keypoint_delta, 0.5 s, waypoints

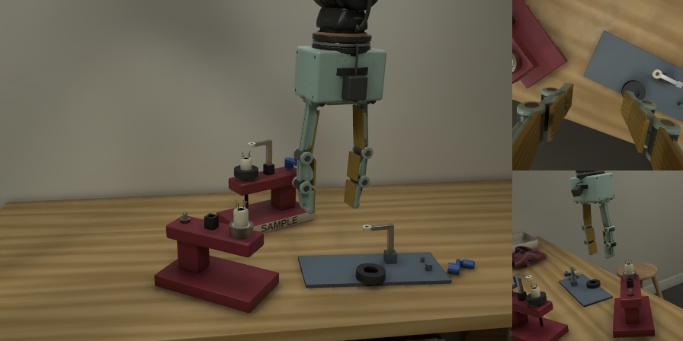R 124 338 885, -3 100 -1, 94 3 35, 71. Camera 510, 0 32 95, 100 0 0

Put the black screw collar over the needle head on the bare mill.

R576596512508504500506498505
